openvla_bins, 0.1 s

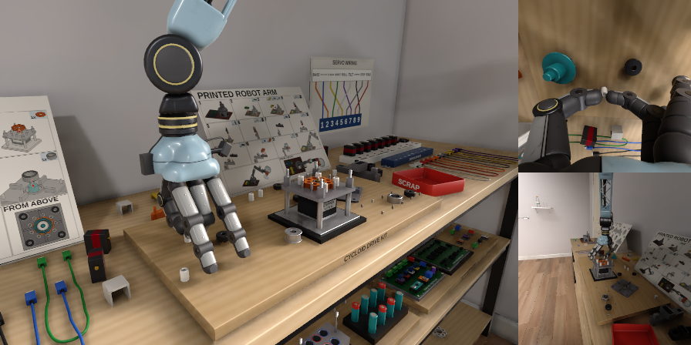R -125 107 548, 1 96 28, 67 20 -71, 4, tips 0 -15 158, 30 116 165, 0 12 160, -30 115 165. Camera 293, -1 -96 -29

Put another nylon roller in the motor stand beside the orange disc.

128 126 127 128 128 128 0 128 129 128 128 128 128 128 127 128 128 126 129
